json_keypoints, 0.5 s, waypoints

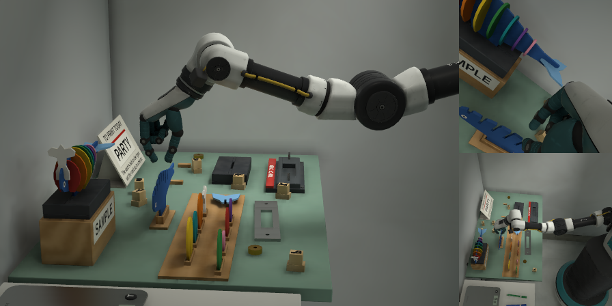R 732 -397 933, 0 0 -100, 93 -38 0, 4, tips 15 33 124, 16 60 125, 6 44 74, -10 40 66, -21 39 59. Base. Camera 1030 1003 1326, -29 -92 -26, -95 30 0
{"arm": {"points": [732.2, -396.9, 1053.0, 720.6, -392.5, 933.0, 743.1, -401.7, 932.9], "thumb": [15.0, 32.8, 124.2], "index": [15.5, 60.3, 125.2], "middle": [6.1, 43.9, 74.1], "ring": [-10.0, 40.3, 65.9], "little": [-21.3, 39.1, 59.4]}, "base": [0.0, 0.0, 0.000]}

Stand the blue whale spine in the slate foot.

{"arm": {"points": [732.5, -396.1, 1031.6, 720.8, -391.7, 911.6, 743.8, -401.1, 911.6], "thumb": [14.7, 32.7, 124.9], "index": [15.2, 61.7, 125.7], "middle": [6.1, 43.7, 74.0], "ring": [-10.0, 40.3, 66.0], "little": [-21.2, 39.3, 59.7]}, "base": [0.0, -0.1, 0.000]}
